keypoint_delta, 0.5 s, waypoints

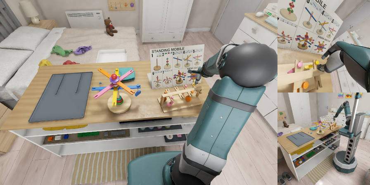R 386 585 592, 1 100 2, 41 -3 91, 13, tips 15 27 125, 15 67 125, 6 43 74. Base. Head -5 50. Camera 1525, 0 77 64, 100 0 0

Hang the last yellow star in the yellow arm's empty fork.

R501528505497500496501500505t500500500i500500500m500500500 B500500500 E500500
